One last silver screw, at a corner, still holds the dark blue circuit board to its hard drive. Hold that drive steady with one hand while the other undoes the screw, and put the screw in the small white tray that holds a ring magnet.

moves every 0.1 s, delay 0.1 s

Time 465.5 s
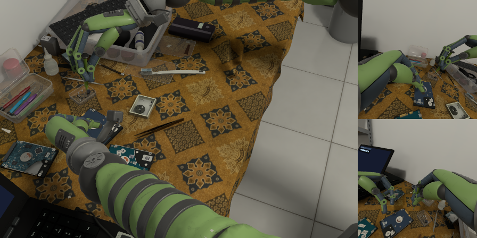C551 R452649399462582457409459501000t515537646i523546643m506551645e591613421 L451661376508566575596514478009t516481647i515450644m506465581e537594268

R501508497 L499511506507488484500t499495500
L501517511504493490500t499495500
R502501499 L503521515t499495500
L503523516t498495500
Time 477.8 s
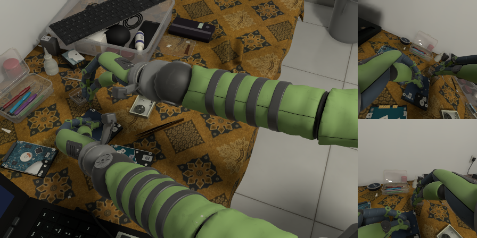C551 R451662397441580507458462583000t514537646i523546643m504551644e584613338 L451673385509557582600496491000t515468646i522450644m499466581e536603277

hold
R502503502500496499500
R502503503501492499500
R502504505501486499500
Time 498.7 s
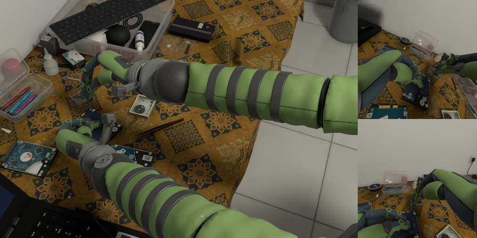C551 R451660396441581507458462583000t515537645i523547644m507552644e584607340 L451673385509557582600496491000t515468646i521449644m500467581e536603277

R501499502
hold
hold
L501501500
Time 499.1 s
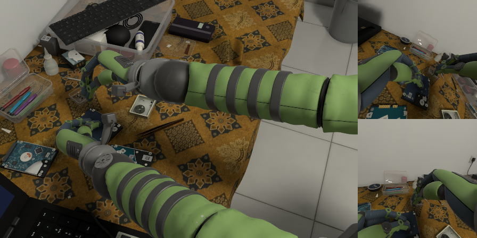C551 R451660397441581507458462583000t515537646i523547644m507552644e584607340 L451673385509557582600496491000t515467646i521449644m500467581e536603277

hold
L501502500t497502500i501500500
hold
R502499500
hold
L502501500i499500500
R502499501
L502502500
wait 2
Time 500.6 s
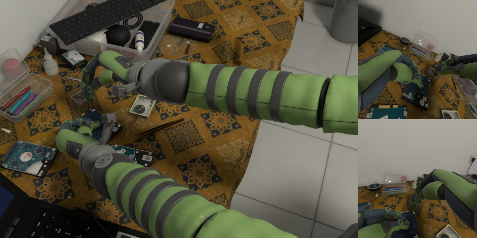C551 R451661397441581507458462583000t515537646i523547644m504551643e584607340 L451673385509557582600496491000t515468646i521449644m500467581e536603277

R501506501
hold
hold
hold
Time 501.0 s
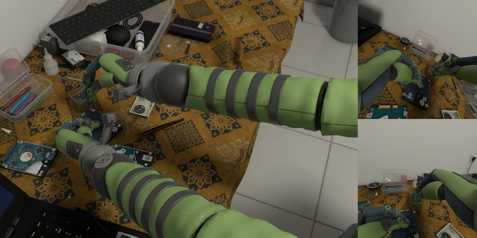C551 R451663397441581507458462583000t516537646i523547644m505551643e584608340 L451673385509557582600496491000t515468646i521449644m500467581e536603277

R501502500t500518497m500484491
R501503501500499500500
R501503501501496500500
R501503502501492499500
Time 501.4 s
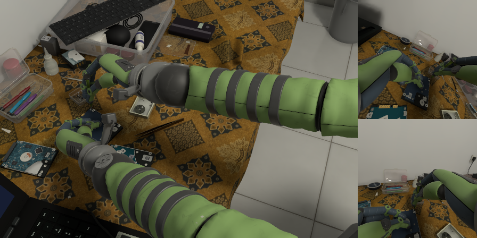C551 R451663397441580507458462582000t516537646i523547644m505551643e584608340 L451673385509557582600496491000t515468646i521449644m500467581e536603277

R501503503501486499500
R502503504501482499500 Lt496501499
R502504505502479499500
R502504504502478499500
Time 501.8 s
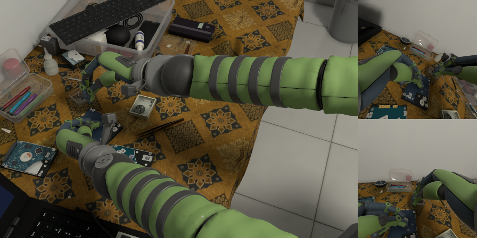C551 R451663397441581499446461574000t516537645i523547644m505551643e584602345 L451673385509557582600496491000t515468646i521449644m500467581e536603277

R502504504502477499500t499518497 L501502500
R502504504502477499500
R502504504502477500500e504482579
R501504503502477500500e505493582
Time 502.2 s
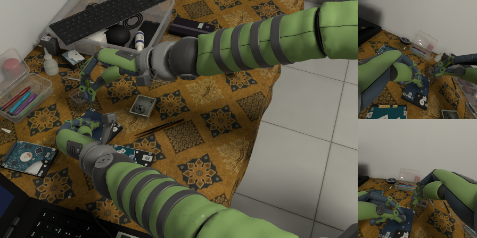C551 R451663397443581487429460557000t516537645i523547644m505551643e584590364 L451673385509557582600496491000t515467646i521449644m500467581e536603277

R501503503501478500500e506502580
R501504502501480499500t498518498m500486492 Lt497503500
R501504502501482499500
R502506500501486499500
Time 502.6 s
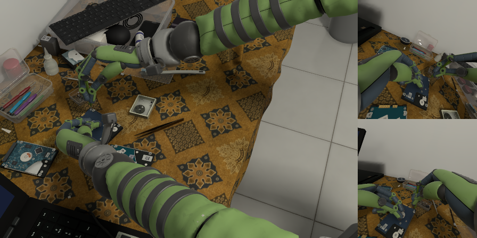C551 R451663397448582476417459538000t516537645i523547644m505551643e586587388 L451673385509557582600496492000t515468646i521449644m500467581e536603277

R502505501500490499500 L501502500
R501503502500492500500m500484492
R501507497500492499500m500485493
R501509495500492499500
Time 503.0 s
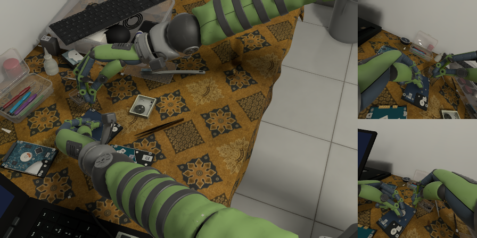C551 R451663397451582471413459528000t514538646i523546643m505551643e589593406 L451673385509557582600496492000t515469646i521449644m500467581e536603278

R502505500500493500500
R501501507501494500500e508554539 Lt497501499
R502499509501492500500
R501499509501489500500
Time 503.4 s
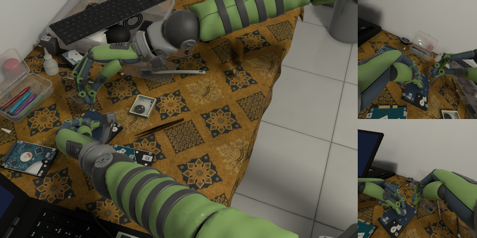C551 R451663396454583468411459520000t514538646i523547643m505551643e592606420 L451673385509557582600496492000t515469646i521449644m500467581e536603278

R501500507500486500500
R500500507501483500500m500485492
R501501506501482501500
R502501503500486501500 Li500501500
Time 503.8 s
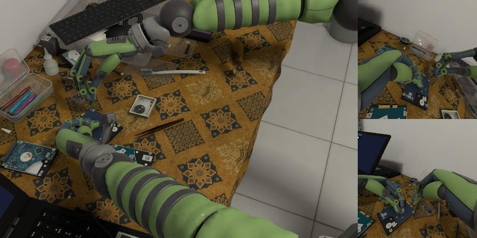C551 R451663398460584463409459506000t514537646i522546643m505550643e592624424 L451673385509557582600496491000t515468646i521449644m500467581e536603277

hold
Rm500486493
hold
R501501499
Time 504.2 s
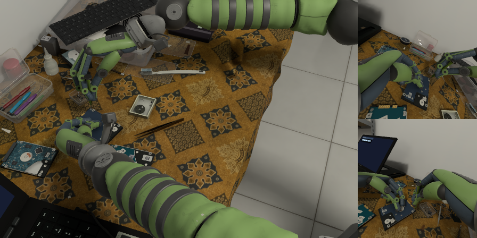C551 R452663399463583459409458497000t514537646i522546643m505551643e590630421 L451673385509557582600496491000t515468646i522449644m500467581e536603277

Rm500485492
hold
hold
hold
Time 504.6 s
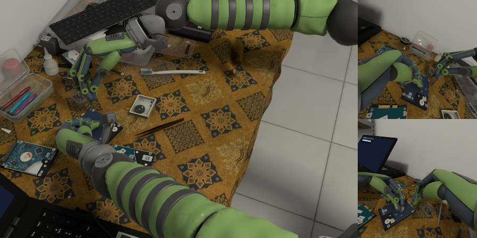C551 R451663398463583459409458497000t514537646i522546643m505551643e590630420 L451673385509557582600496491000t515468646i522449644m500467581e536603277

hold
R502496499
R503492499
R503489499
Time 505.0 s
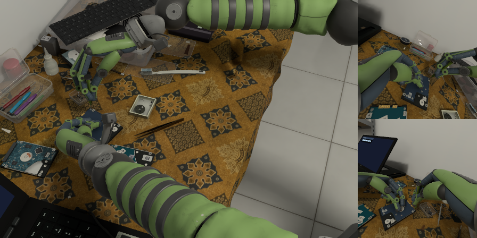C551 R452663398463583459409458497000t514537646i522546643m505551643e590630420 L451673385509557582600496491000t515468646i522449644m500467581e536603277

R502489499 Lt497503500
hold
hold
hold
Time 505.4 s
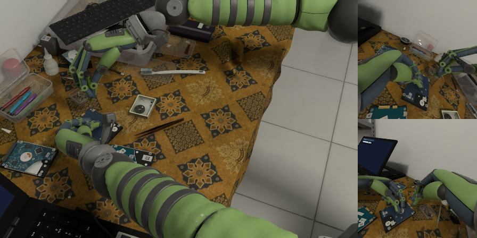C551 R452660398463583459409458497000t514538646i522546643m505551643e590628421 L451673385509557582600496492000t515469646i522449644m500467581e536603277

hold
hold
Lt498501500
hold
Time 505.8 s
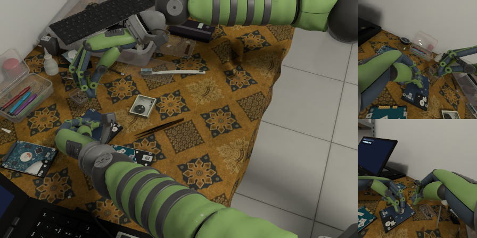C551 R452660398463583459409458497000t514537646i522546643m505551643e590628421 L451673385509557582600496492000t515469646i522449644m500467581e536603277

R502498499 Li499500500
hold
hold
hold
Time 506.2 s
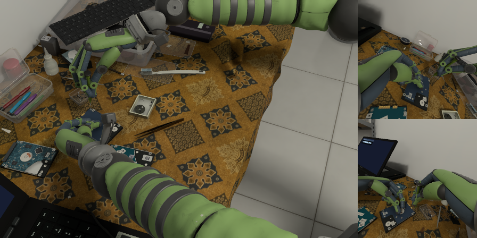C551 R452660398463583459409458497000t514538646i522545643m505551643e590628421 L451673385509557582600496492000t515469646i521449644m500467581e536603277

Lt498500500
hold
hold
Lt497500499
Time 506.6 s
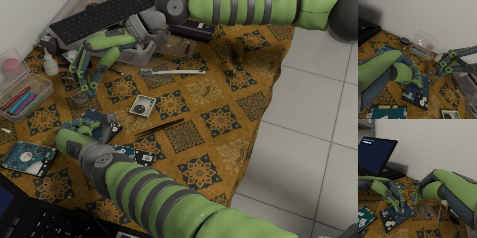C551 R452660398463583459409458497000t514538646i522545643m505551643e590628421 L451673385509557582600496491000t515469646i521449644m500467581e536603277

Li500501499
R501500499500503500500
R502501499500507500500
R502501498499511500500
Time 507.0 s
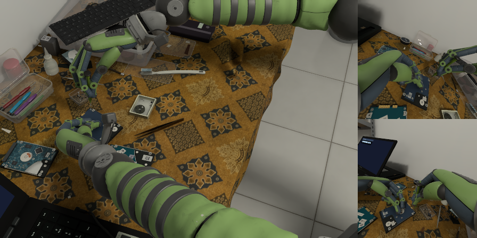C551 R452660398463583459409459498000t514538646i522545643m505551643e590628422 L451673385509557582600496491000t515468646i521450643m500467581e536603277

R502500498499514500500 Li500500501
R502500497499516501500e507464507
R502500497499514501500
R503500498498512501500
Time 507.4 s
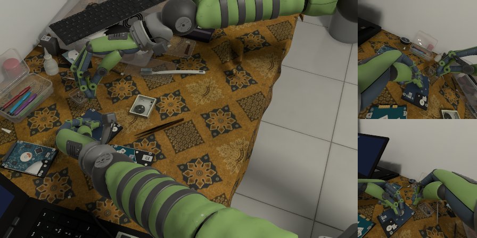C551 R452661398457583465410458513000t514538646i522545643m505551643e593620426 L451673385509557582600496491000t515468646i522449644m500467581e536603277

R502500498498510500500
R502499499499509500500
R503498499499508499500
R503498499499508499500e498479486
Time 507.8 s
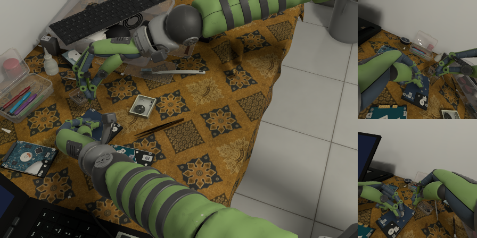C551 R451661397452582469412458523000t514538646i522545643m505551643e593607422 L451673385509557582600496491000t515468646i522449644m500467581e536603277

R503499500498509500500e499489493 Lt497502499
R503500498499509500500t501518497m501486492
R502499498499511501500
R502499497498520501500 Lt497502500
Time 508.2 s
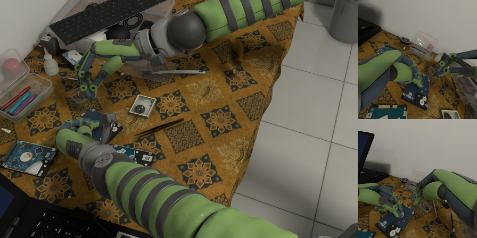C551 R452661398451582472414459531000t514537646i522546643m505551644e593601419 L451673385509557582600496491000t515468646i522449644m500467581e536603277

R501499496497530501500m500486493
R501497495496536501500
R501496495496538501500
R501497495497535501500
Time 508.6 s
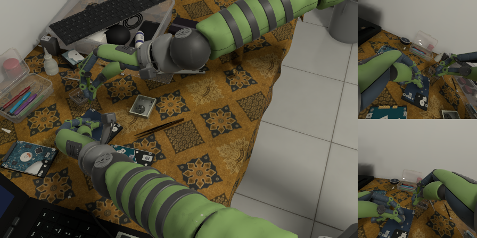C551 R452661397443581487430460559000t514537646i523546643m507552644e592604419 L451673385509557582600496491000t515469646i522449644m500467581e536603277

R501499495498531501500
R501499496498524500500
R501500497499517500500
hold
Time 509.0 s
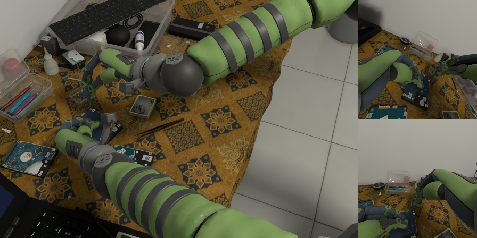C551 R451660397441581504453462580000t514537646i523546643m507552644e586606408 L451673385509557582600496491000t515469646i522449644m500467581e536603277

hold
R501499501500502500500
L502501500
R501499500
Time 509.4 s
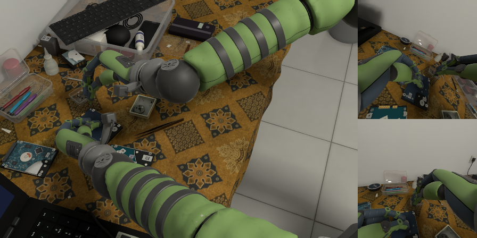C551 R451661397441581507458462583000t514537646i523546643m507552644e585607405 L451673385509557582600496491000t515469646i522449644m500467581e536603277

L502502500
Lt498500499
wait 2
R500499499
hold
R500499498
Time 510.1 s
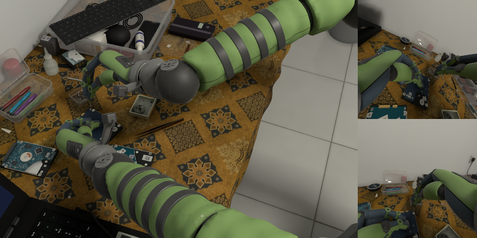C551 R451661397441581507458462583000t514537646i523546643m507552644e584607404 L451673385509557582600496491000t515467646i522449644m500467581e536603277

Rt502519497i499496498 Lt497502499
Lt497502500
hold
Lt497502500
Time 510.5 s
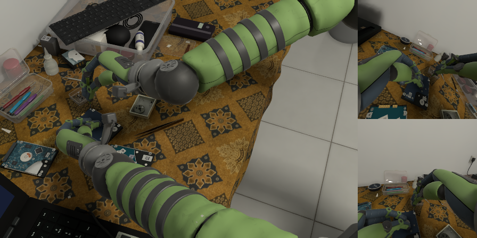C551 R451661396441581507458462583000t515537646i523546643m507552644e584607404 L451673385509557582600496491000t515467646i522449644m500467581e536603277

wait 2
R501500501
R500501501
R500503501
R500504500
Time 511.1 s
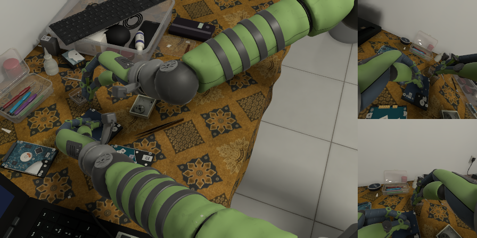C551 R451661397441581507458462583000t515537645i523546643m507552644e584607404 L451673385509557582600496491000t515468646i522449644m500467581e536603277

R501505500
R501506500
R501505500
hold
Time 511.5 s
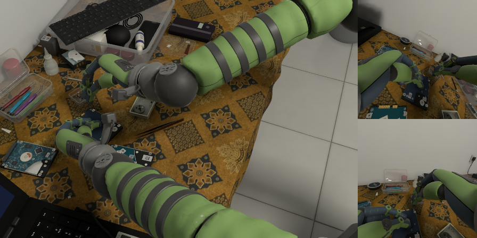C551 R451663396441581507458462583000t515537645i523546643m507552644e584608404 L451673385509557582600496491000t515468646i522449644m500467581e536603277

hold
Rm498485492
hold
R501502501500499500500 Lt497501499
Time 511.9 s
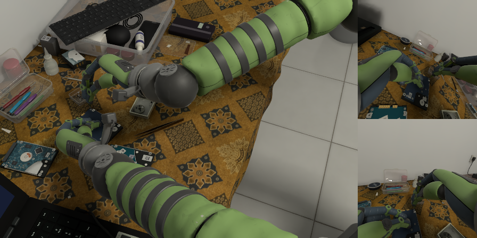C551 R451663396441580507458462583000t515537645i523546643m506552644e584609404 L451673385509557582600496491000t515468646i522449644m500467581e536603277

R501502501500496499500m499483490
R501503502501491499500
R502503503501486499500
R502503504502481499500
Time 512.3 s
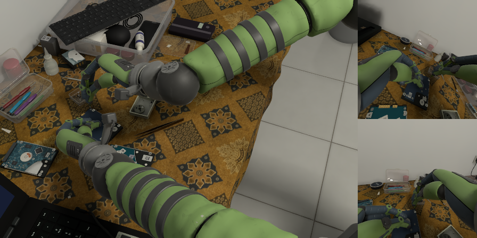C551 R450663396441580504454461580000t515538645i523547643m504551644e585608405 L451673385509557582600496491000t515468646i522449644m500467581e536603277

R502502504502479499500
R502502504502477499500
R503502503502477500500 Lt497503499
R502502503502477500500
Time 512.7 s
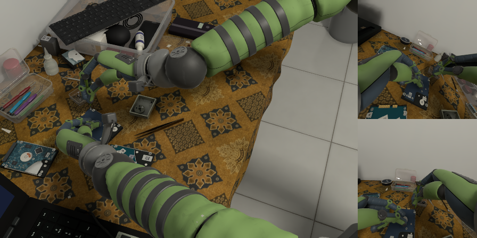C551 R451663397442581493436460566000t516538645i523547643m503551644e588606413 L451673385509557582600496491000t515467646i522449644m500467581e536603277

R502502503502477499500t499517498
R501502503502477499500
R501503504502477499500
R501503503502478499500 Lt496503499
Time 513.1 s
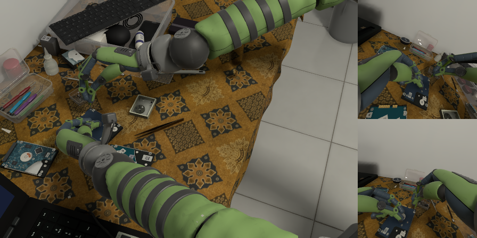C551 R451663397446582480422459546000t516538646i523547643m503551644e592605419 L451673385509557582600496491000t515468646i522449644m500467581e536603277

R501504502501481499500 Lt496503500
R501504501501485500500
R501506500501488500500
R501504501501489500500
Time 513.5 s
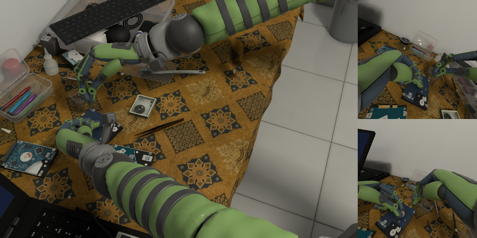C551 R451663397451582471414458529000t516538646i523547643m503551643e592602418 L451673385509557582600496492000t515468646i522449644m500467581e536603277

R501502503501487500500t498517497i498494497m502485492
R500501504501483500500
R500501503502480499500m501484491
R500500502502478499500i499495498m500486492
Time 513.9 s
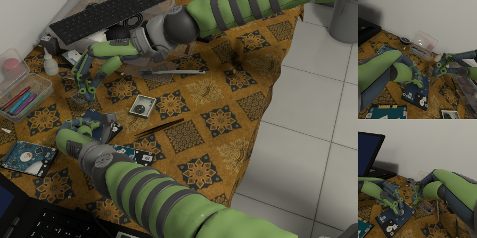C551 R451663398455582465411457514000t515538645i523546643m505551643e588597407 L451673385509557582600496492000t515469646i522449644m500467581e536603277

R501501500502483499500 Lt497502499
R502501500502489499500
R503501499
hold
